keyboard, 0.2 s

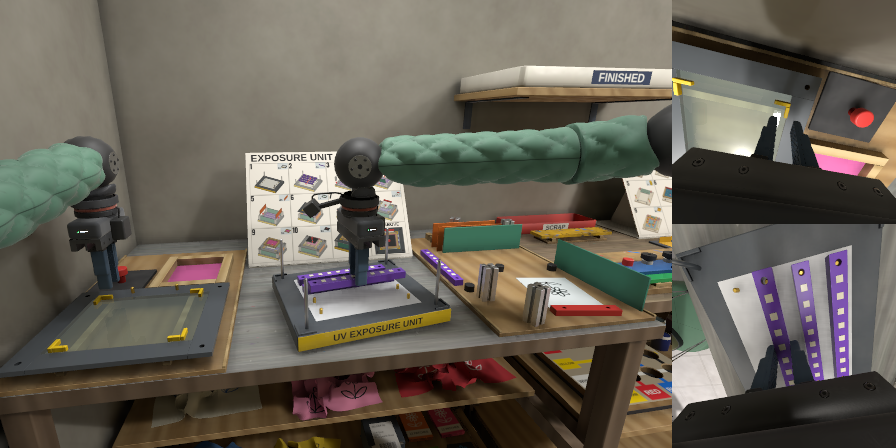R 41 283 630, 0 100 0, -32 0 95, 19. L -412 280 609, -1 100 0, -17 0 99, 20. Base. Camera 353, 0 28 96, 100 0 0

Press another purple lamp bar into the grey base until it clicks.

R> f4 x19
